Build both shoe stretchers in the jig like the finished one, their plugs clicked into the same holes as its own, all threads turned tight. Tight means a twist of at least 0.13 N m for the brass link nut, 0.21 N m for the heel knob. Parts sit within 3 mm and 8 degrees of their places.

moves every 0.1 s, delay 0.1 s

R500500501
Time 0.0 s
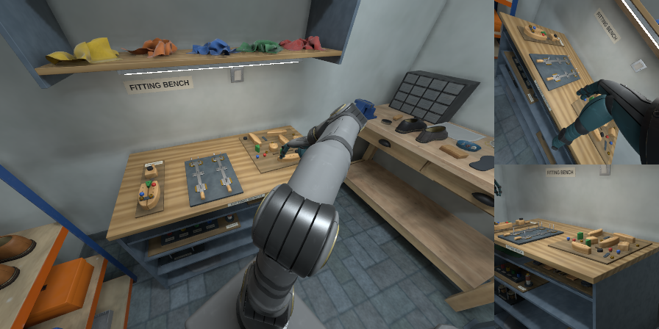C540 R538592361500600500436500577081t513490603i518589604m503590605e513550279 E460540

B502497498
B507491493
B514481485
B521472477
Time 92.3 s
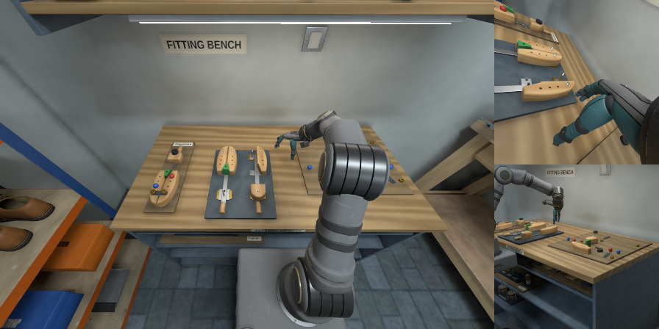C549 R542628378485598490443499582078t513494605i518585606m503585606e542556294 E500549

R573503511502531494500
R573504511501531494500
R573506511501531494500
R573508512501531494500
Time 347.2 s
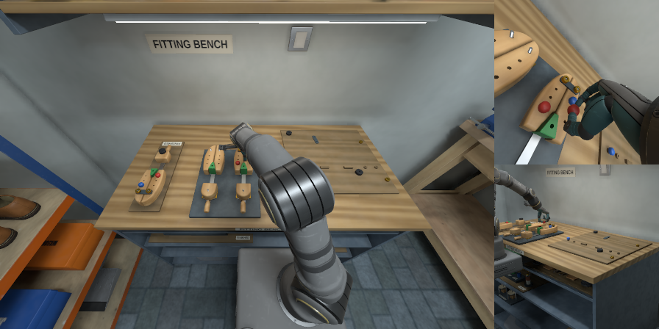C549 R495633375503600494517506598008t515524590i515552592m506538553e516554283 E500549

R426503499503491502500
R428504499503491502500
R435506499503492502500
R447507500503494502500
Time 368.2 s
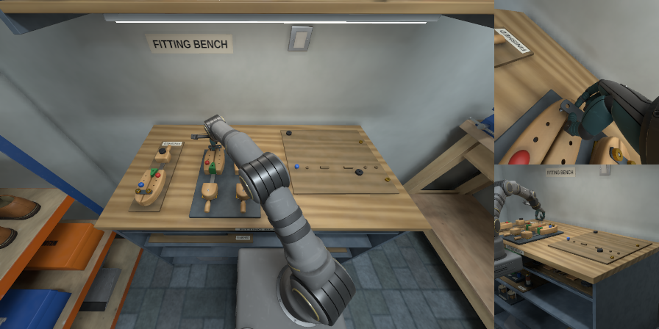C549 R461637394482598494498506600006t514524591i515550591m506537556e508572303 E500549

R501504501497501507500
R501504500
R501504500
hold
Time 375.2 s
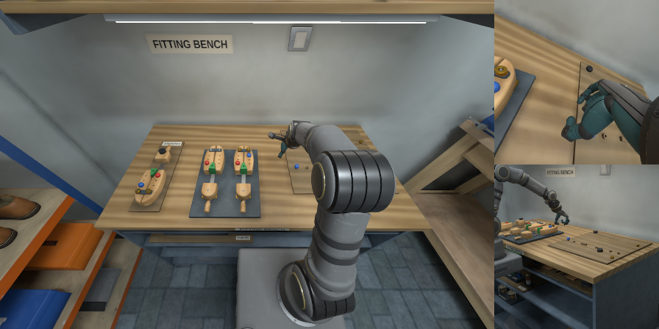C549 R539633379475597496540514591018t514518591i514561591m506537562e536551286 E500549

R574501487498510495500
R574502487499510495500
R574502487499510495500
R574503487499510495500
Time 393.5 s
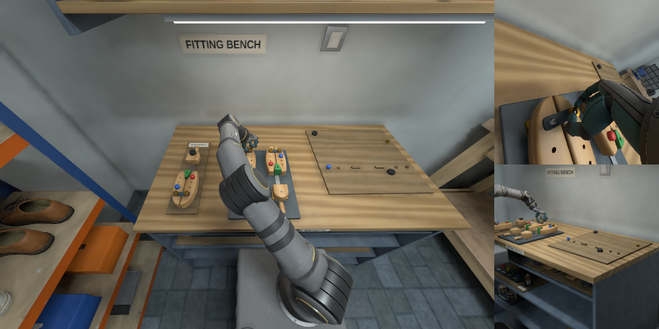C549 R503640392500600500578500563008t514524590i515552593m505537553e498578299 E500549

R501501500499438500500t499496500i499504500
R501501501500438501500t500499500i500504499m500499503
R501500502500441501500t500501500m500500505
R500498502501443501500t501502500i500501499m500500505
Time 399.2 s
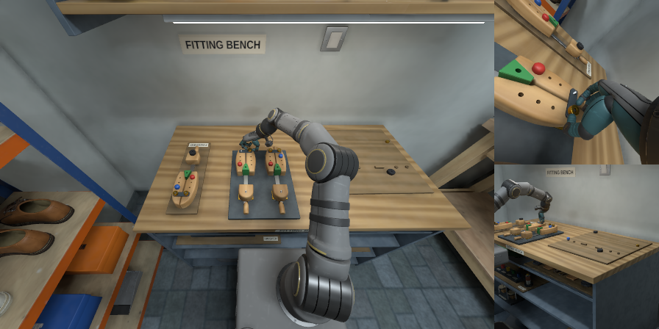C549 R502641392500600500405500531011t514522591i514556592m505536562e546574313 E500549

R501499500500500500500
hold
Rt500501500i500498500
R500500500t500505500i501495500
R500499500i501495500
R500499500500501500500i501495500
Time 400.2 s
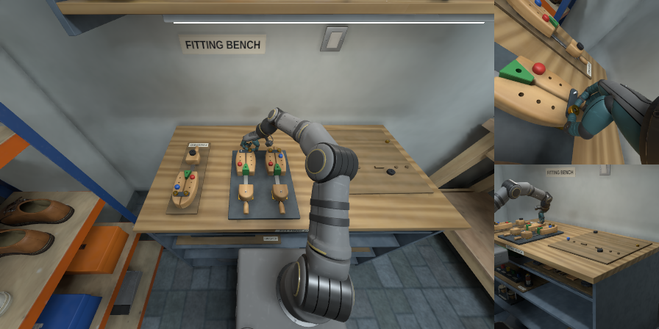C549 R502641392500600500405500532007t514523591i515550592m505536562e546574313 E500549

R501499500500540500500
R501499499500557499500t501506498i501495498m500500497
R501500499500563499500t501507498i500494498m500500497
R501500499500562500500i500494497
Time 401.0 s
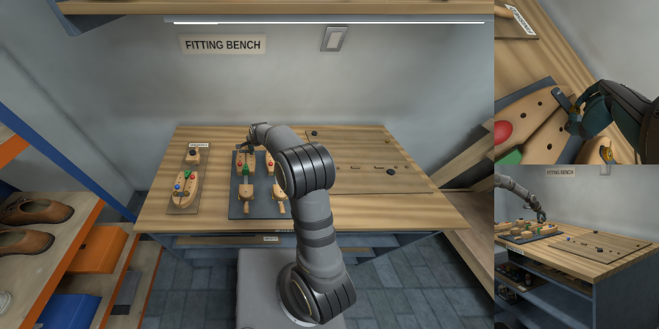C549 R503641392500600499493501600005t514525590i515551591m506536556e521560297 E500549

R500497500501565498500
R500497500501565498500
R500498500501565499500m500501499
R499499499501557499500
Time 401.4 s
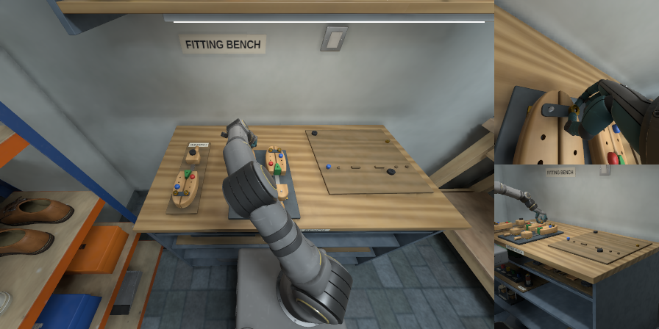C549 R503640392499600499566501575006t514525591i515550592m506536554e499573296 E500549

R499500499500536499500
hold
hold
hold
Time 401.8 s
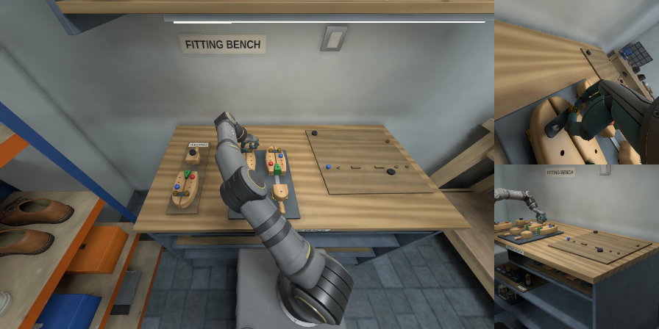C549 R503640392500600501595500532006t514525591i515550592m506537553e497586304 E500549

R500499500499499500500t501506497i501494497
R500498500500494500500t501502499i501498499
R500497501500476500500t500499500i500501500
R500497501500456500500t500499500
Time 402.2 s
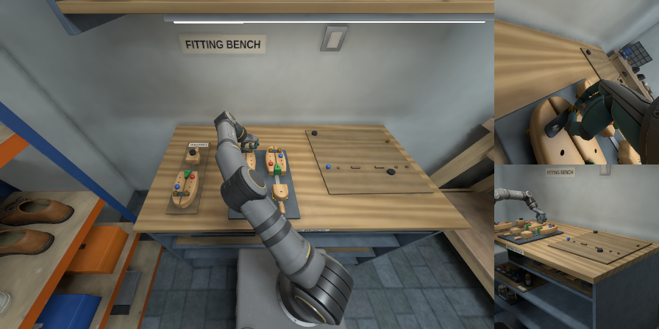C549 R503640392500600500594500534006t514525591i515550592m506537553e497585304 E500549

R501498500500442500500t500498500i500501500
R501499500500438500500t500497500i500502500
R501500500500437500500t499495500i499504500
R501500501500438500500t499497500
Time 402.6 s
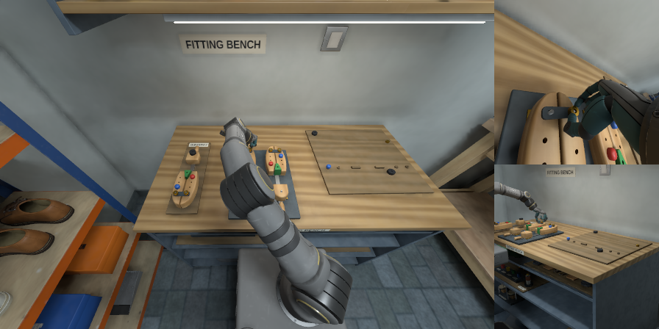C549 R503640392499600499556501583009t514523591i515552592m506537553e501570294 E500549

R501499501501441500500t500501500i499503499m500499504
R500498502501444501500m500499506
R500498502500443501500m500500507
R500497503500441501500m500500505
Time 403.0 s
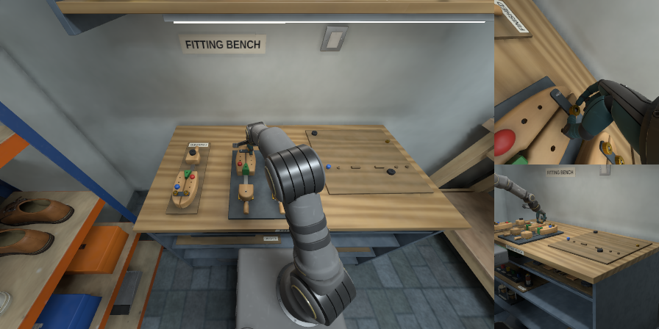C549 R502641392501600499484501599012t514521591i514556592m506536556e522560297 E500549

R500496503500438502500m500500504
R500496502500438503500
R501499501500448503500
R502503501500463502500
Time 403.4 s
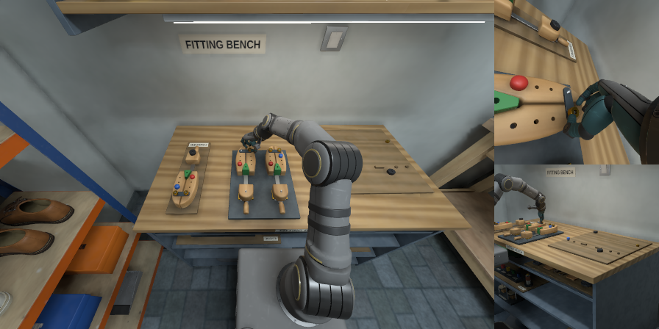C549 R502640392502600500421501561012t514522591i514556591m506536562e542566307 E500549

R502504501499480501500
hold
hold
hold
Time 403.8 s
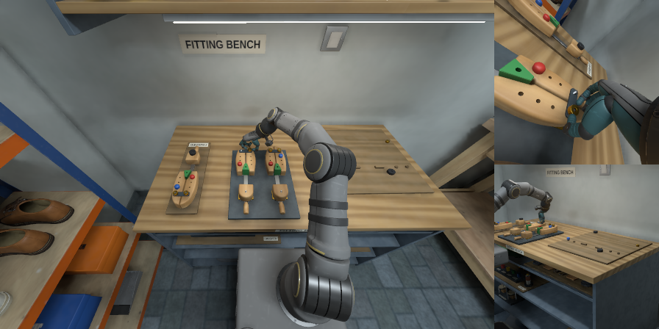C549 R502641392500600500405500530012t514522591i514556591m506536562e545574314 E500549

Rt500501500i500499500
R500499499t501505499i501495500
R500499499500501500500
R500499499500502500500t500499500i500495500
R500499500500503500500i500495500
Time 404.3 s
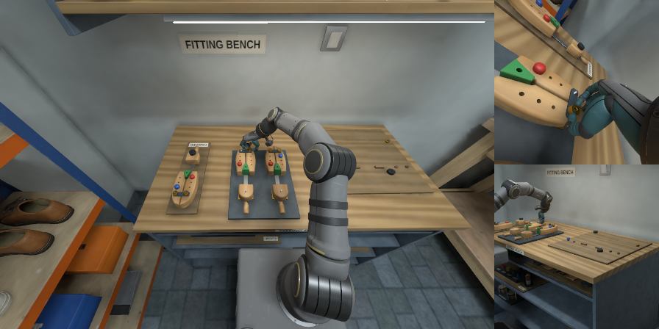C549 R502641392500600500405500531007t514524591i515552592m506536562e545574314 E500549

R500500500500508500500i500495500
R501500500500526500500t500501499i500499499
R502500500500546500500t501505498i501498498m500500499
R502500499500560500500t501507497i501496497m500500497
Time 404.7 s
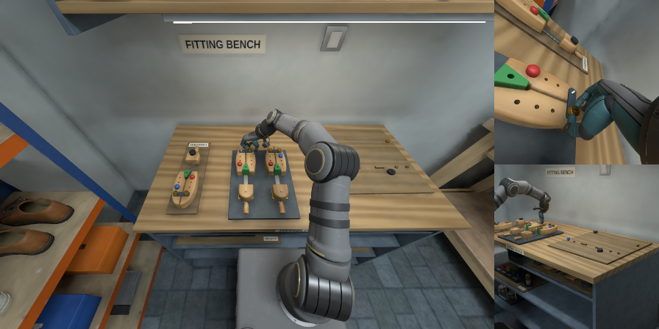C549 R502641392500600499413501549008t514523591i515550592m506536562e545571311 E500549

R502500499500563499500
R502500499500561500500t501506498i501493497m500500497
R501500499501558500500m500500497
R501500499501558500500
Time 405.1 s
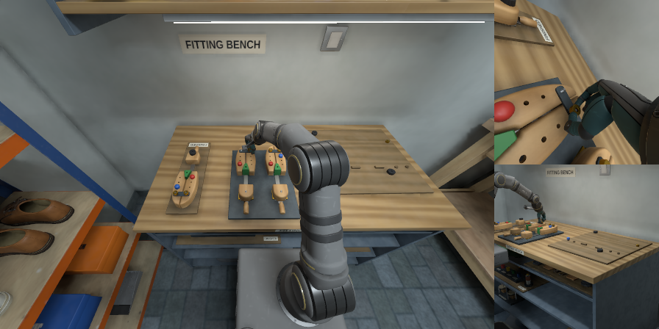C549 R503641392500600498472501596006t514525590i515551591m506536559e531560301 E500549

R501499499500560499500i501493497m500500497e424522482
R501498499501563498500
R500498499501565498500
R499498500501565498500m500500498
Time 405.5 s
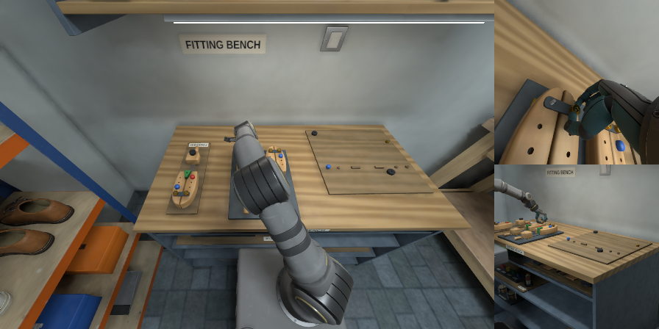C549 R503641392499600499546502589005t515525590i515550592m506536556e506566294 E500549

R499498500500565499500
R499499499500551498500
R500500499500529498500m500501499
R500500499499510499500
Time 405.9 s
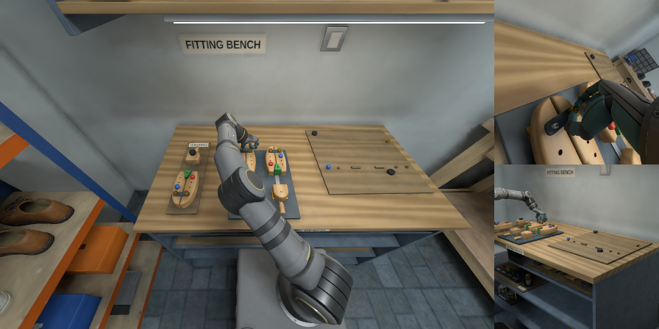C549 R503641392500600501593500536006t514525590i515550592m506536554e496584302 E500549

R500500499
hold
hold
R500499499500499500500t500502499i501497498
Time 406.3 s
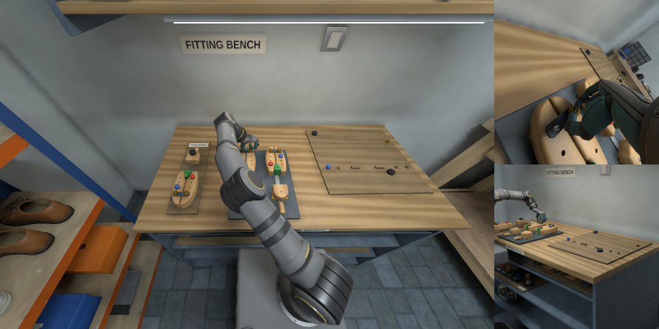C549 R503641392500600500595500532006t515525590i515550592m506537553e497587304 E500549

R500498499500498500500t500499500i500500501
R500497500500484500500i500501500
R501497501500463500500t500498500i500501500
R501498500500446500500t500497500i500502499
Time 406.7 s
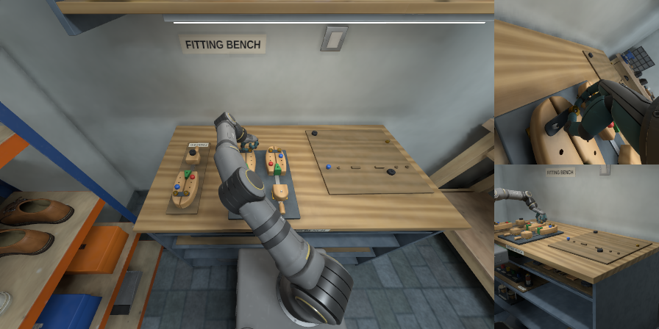C549 R503640392500600500591500542008t515524590i515552593m506537553e496585303 E500549

R501498500500439500500t499496500i499503499
R501500500500438501500t499498500
R501500501500438501500t500501500i500503500m500499504
R500500501500440501500i500502500m500500505
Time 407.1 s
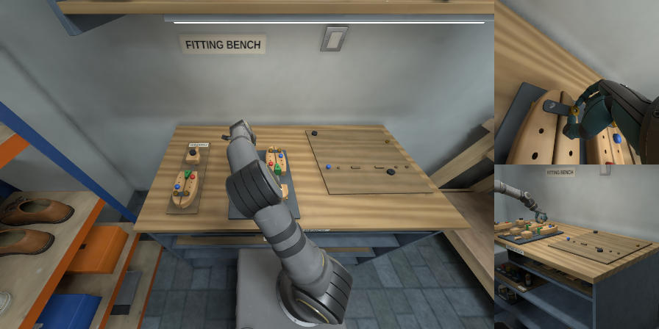C549 R503640392500600499537501593013t514521590i514555591m506537553e502568294 E500549

R500498502501442500500m500500505
R500497502501444500500m500500505
R501497502500442501500m500500504
R500496502500439502500
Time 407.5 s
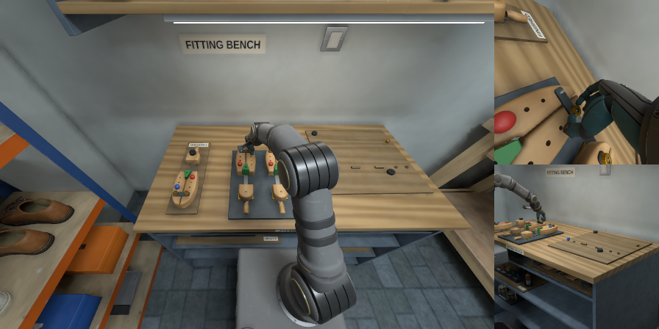C549 R502641392502600499465501594011t514522590i515556592m506537560e525560298 E500549

R500496502500438503500
R501497502500443503500
R502501501500457502500
R502504501499473502500m500500501
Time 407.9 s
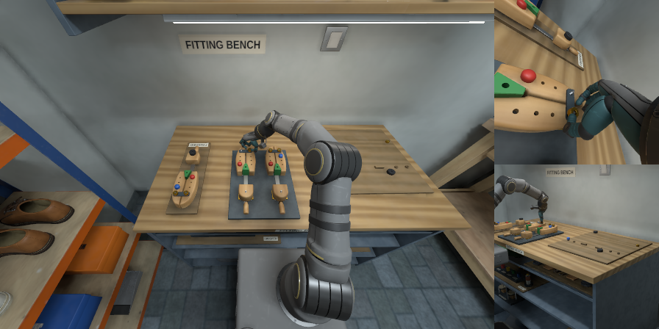C549 R501640392501600500411501546012t514522590i515556592m506537562e543568309 E500549

R502504500499488501500
hold
R501500500500499500500
hold
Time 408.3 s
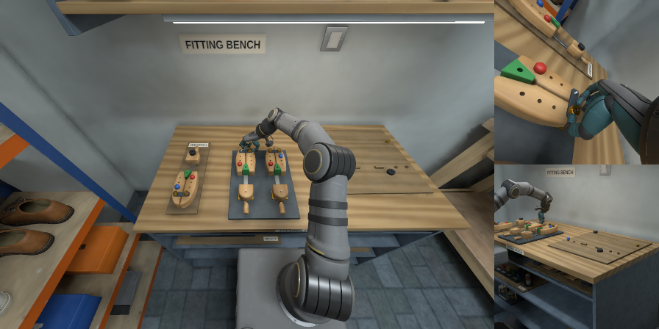C549 R502641392500600500405500530012t514522590i515556592m506537563e545574313 E500549

hold
R500499500500501500500t500504500i500496500
Rt500505500i500495500
R500499500500502500500t500501500i500495500
Rt500499500i501495500
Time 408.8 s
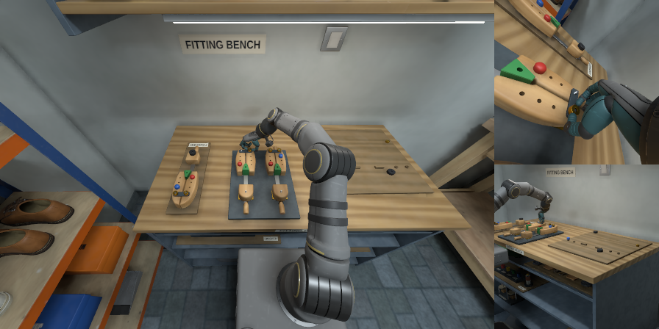C549 R502641392500600500405500530008t514524591i515554592m506537563e545574313 E500549

R500499500500503500500i501495500
R501499500500508500500i500499500
R501500500500526500500t500504498i500498498m500500499
R501500500500546500500t501506497i501496497m500500497
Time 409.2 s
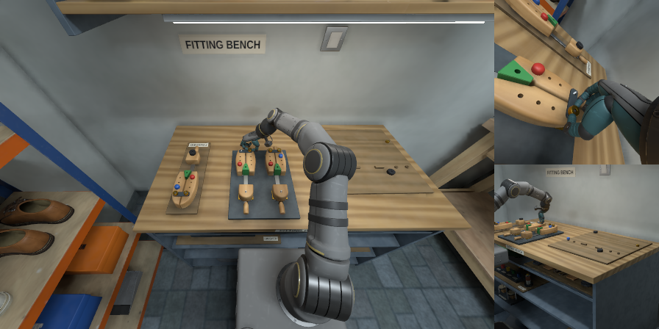C549 R502641392500600500406500535008t514523591i515550592m506537563e545573313 E500549

R501500499500560499500t501507497i501495497
R502500498500564500500m500500497
R501500498500561500500m500500497
R501500499501557500500i501494497
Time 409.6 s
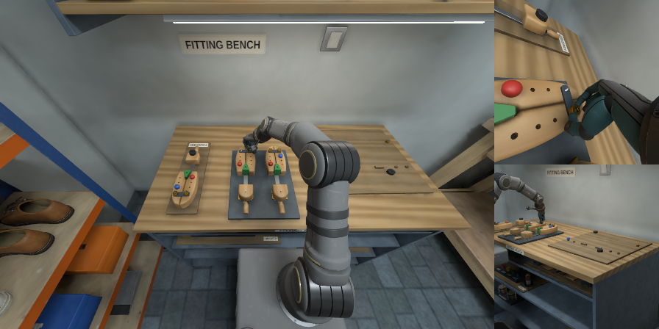C549 R502641392501600499447501585006t514525590i515551591m506537560e535562303 E500549

R501500499500557500500m500500497
R501499499501561499500
R501498499501564499500e429536489
R500498499501565498500t500504499m500500498
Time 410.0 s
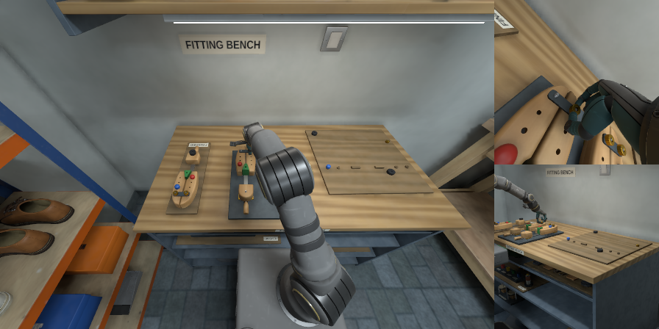C549 R503641392499600498517502598006t515526590i515551591m506537556e512563295 E500549

R499498500501565498500
R499498500501565498500
R499499499500551499500m500501498
R499500498500529499500
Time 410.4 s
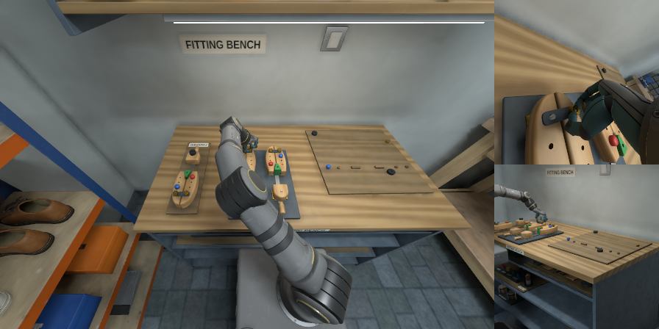C549 R503641392499600500584501555006t514525591i515550591m506537554e496580299 E500549

hold
hold
hold
R500499500500499500500t501503498i501496498
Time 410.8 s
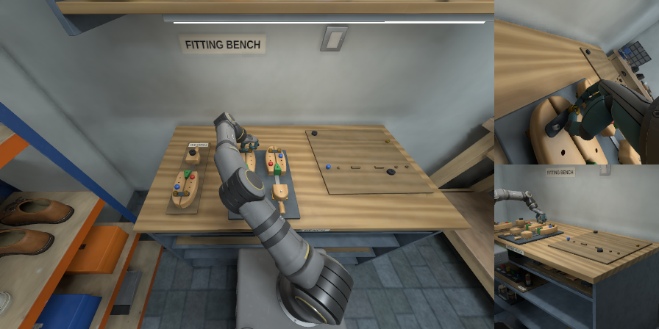C549 R503641391500600500595500532006t514525590i515551591m506538553e496587304 E500549

R500498500500494500500t500501500i500499500
R500497501500475500500t500499500i500501500
R500497501499456500500t500498500i500501500
R501497500499442500500t500498500i500502500
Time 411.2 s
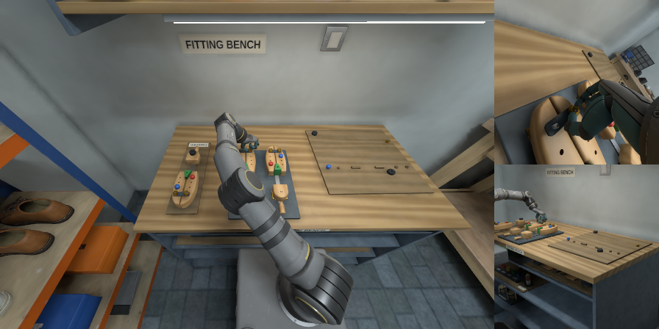C549 R503641392500600500591500541007t514525591i515551592m506538553e496584301 E500549

R501499500500438500500t500497500i500502500
R501500500500438501500i499503500
R500501501500438501500t500499500i500503500m500499504
R500499501500441500500i500502500m500500505
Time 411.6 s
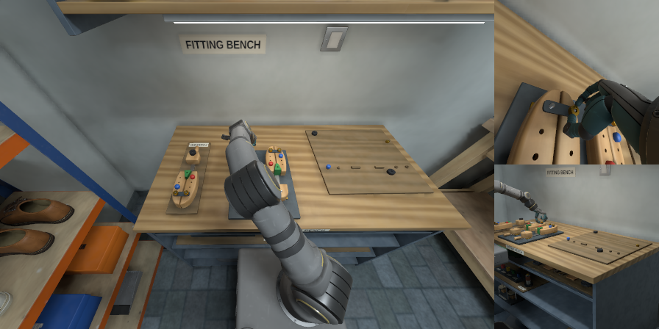C549 R503640392500600499539501592012t514522591i515554592m506538553e504567294 E500549

R500498502501443501500t500501500m500500505
R500497502501443501500m500500505
R501497502500441501500
R500496503500439502500m500499504
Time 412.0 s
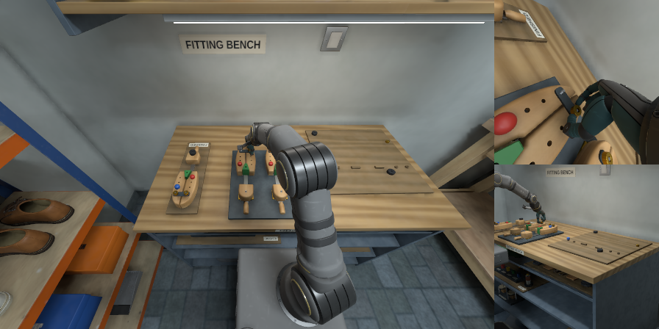C549 R502641392502600499467502594012t514522591i515556592m506538559e528560299 E500549

R500497502500438502500
R501499502500448503500
R502502501499463502500
R502503500499480502500
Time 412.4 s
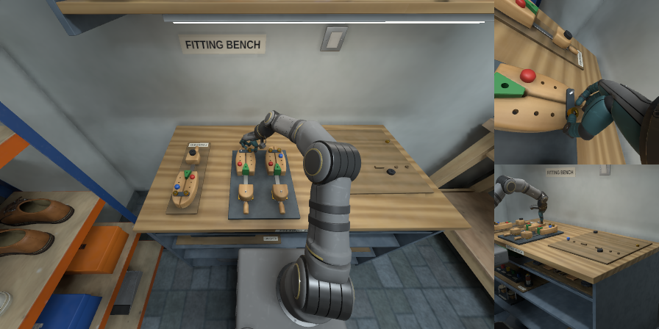C549 R501640392502600501412501547011t514522591i515556592m506537562e543569310 E500549

hold
hold
R501500500
hold
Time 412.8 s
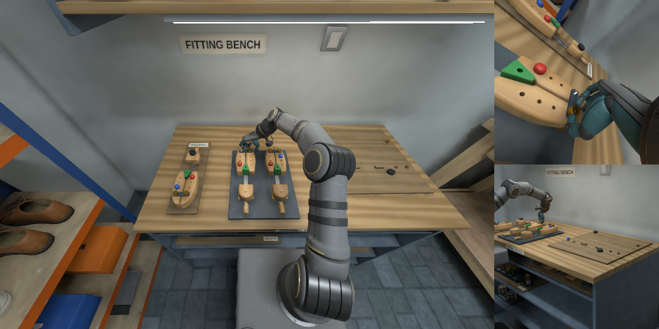C549 R502641392500600500405500530011t514522591i515556592m506537562e545574313 E500549

Rt500501500i500499500
Rt500505500i500495500
hold
R501500500500501500500t500499500i500495500
Ri501495500
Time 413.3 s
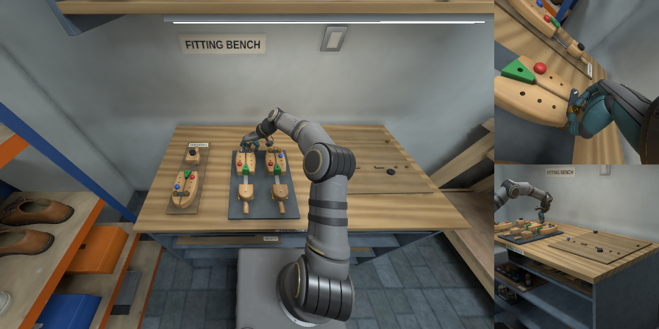C549 R502641392500600500405500530007t514525591i515552592m506537562e545574313 E500549

R500500501500503500500t500501499i500498499
R501500500500505500500t501504498i501497497m500500498
R501499500500520500500m500500497
R501499500500540499500t500503499i500497499
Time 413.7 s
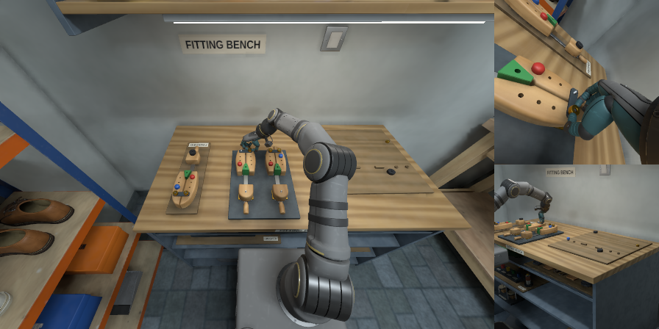C549 R502641392500600500406500535006t515524590i515550591m506537561e545573313 E500549

R501500499500557499500m500500497
R501500499500564499500t500503499
R501500499500562500500t501504499i501496499m500500497
R501500499501558500500i501495498
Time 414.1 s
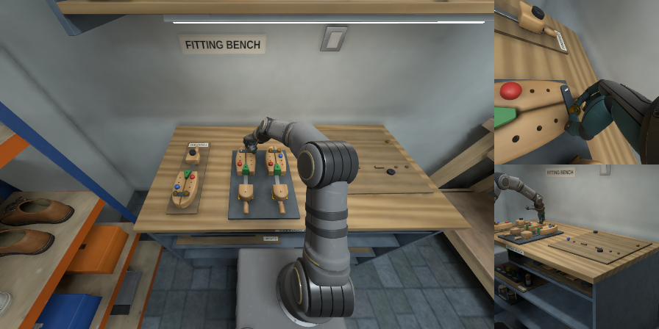C549 R502641392501600499450502587006t514525590i515551592m506537558e537563304 E500549

R501500499501557500500t501505498i501494497m500500497
R501499499501560500500e424519479
R501498499501563499500i501493497m500500498
R500497499501565498500m500501498
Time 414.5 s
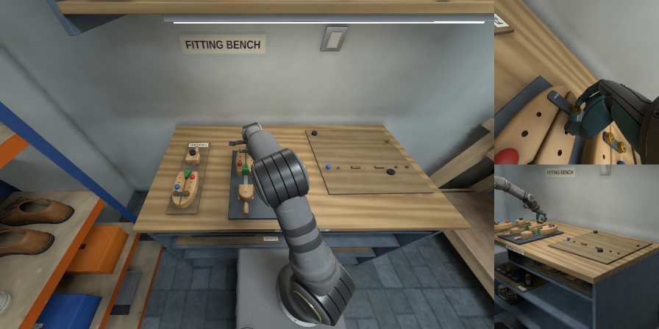C549 R503642392499600498521502598006t514525590i515551591m506537555e513562295 E500549

R500497499501565498500
R499497499501566498500
R499498499501557499500
R499499499500536499500
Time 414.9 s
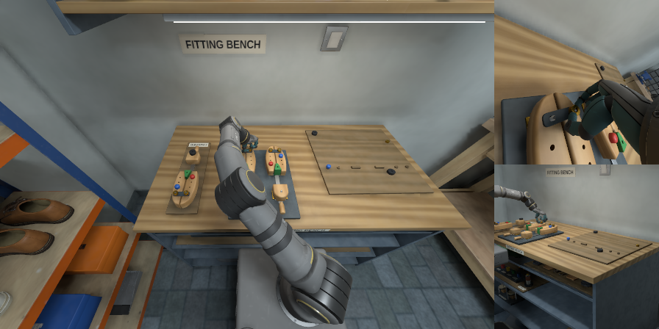C549 R503641392499600500586500551006t514525591i515550592m506538553e496579298 E500549

hold
hold
hold
R500498499500499500500i501494497
R500497500500494500500t500502499i500498499
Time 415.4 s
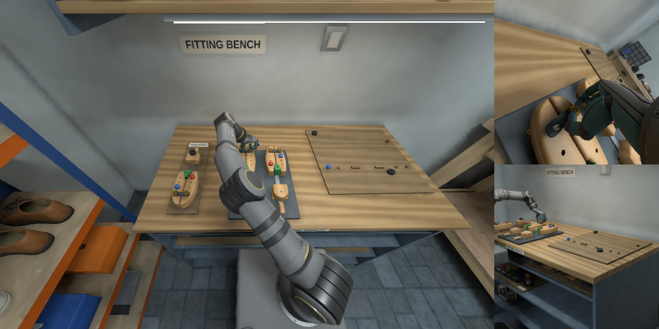C549 R503641391500600500595500532006t514525591i515550592m506538553e496587304 E500549

R500496500500475500500t500499500i500501500
R500496501500456500500
R501498500500442500500t500498500i500502500
R501499500500438500500t500497500i500502499
